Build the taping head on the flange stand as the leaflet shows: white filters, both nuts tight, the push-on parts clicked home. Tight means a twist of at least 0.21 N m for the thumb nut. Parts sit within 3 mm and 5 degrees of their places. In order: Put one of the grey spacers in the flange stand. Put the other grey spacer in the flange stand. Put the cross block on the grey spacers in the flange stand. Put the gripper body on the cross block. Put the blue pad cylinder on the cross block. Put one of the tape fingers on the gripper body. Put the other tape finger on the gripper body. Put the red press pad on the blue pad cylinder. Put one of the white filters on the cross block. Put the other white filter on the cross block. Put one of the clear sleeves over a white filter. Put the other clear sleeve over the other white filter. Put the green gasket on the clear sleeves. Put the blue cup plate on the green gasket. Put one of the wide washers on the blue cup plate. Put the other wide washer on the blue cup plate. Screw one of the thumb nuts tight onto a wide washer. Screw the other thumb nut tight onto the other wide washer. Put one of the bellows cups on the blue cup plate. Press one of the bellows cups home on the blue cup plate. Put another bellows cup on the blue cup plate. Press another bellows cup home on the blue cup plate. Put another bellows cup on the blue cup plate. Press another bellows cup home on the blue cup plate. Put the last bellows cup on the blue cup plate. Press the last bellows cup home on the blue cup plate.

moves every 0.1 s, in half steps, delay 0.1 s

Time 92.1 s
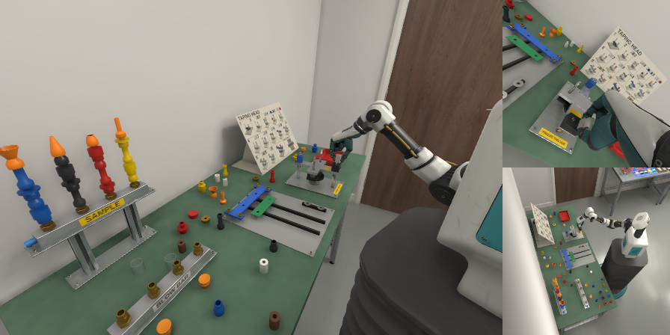C526 R582594458501600502415499552006t516532623i516560625m507545563r490543556l478542551e643587391

R500524498
R500520498
R500504498
R500490498
R500490498
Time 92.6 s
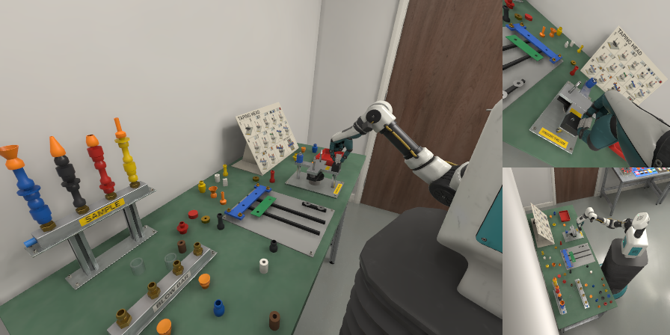C526 R582594458501600501415500552006t515532623i516560625m507545563r490543556l478542551e643587391

R500490498
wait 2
Rt502525491i504475489
Rt500509498i501491497
R500490498t500499500i499501500
R501484496t500497500i499503500
